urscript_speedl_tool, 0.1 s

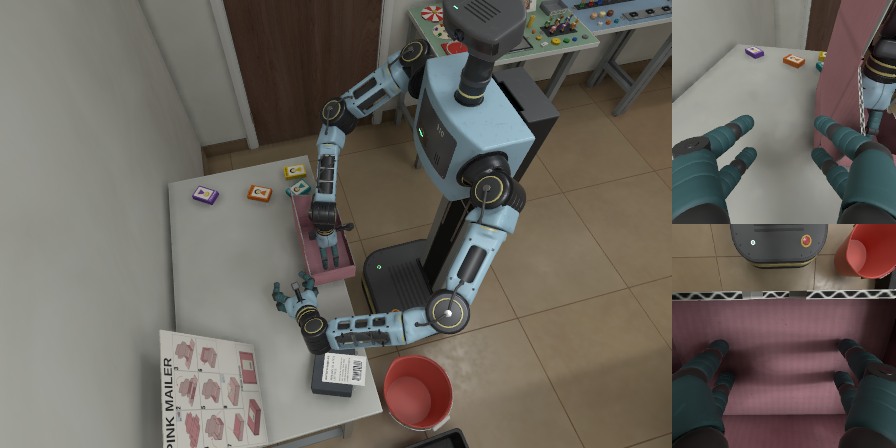R -45 1201 643, 0 100 0, 25 0 -97, 105, tips 19 -61 131, 19 60 131, -19 60 131, -19 -61 131. L -136 1060 451, -38 49 79, 90 0 43, 57, tips 19 37 131, 19 -37 131, -19 -37 131, -19 37 131. Base. Camera 2016, -1 85 53, 100 1 0

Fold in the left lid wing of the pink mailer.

speedl(in_tool([0.000, 0.000, 0.000, 0.00, 0.00, 0.00]), a=5) # right
rq_move(21) # right
set_thumb([0.000, 0.000, 0.000]) # right
set_index([0.000, 0.000, 0.000]) # right
set_middle([0.000, 0.000, 0.000]) # right
set_ring([0.000, 0.000, 0.000]) # right
speedl(in_tool([-0.007, 0.115, 0.003, -0.26, 0.23, 0.11]), a=5) # left
rq_move(124) # left
set_thumb([0.000, 0.000, 0.000]) # left
set_index([0.000, 0.000, 0.000]) # left
set_middle([0.000, 0.000, 0.000]) # left
set_ring([0.000, 0.000, 0.000]) # left
set_base([0.000, 0.000, 0.00])
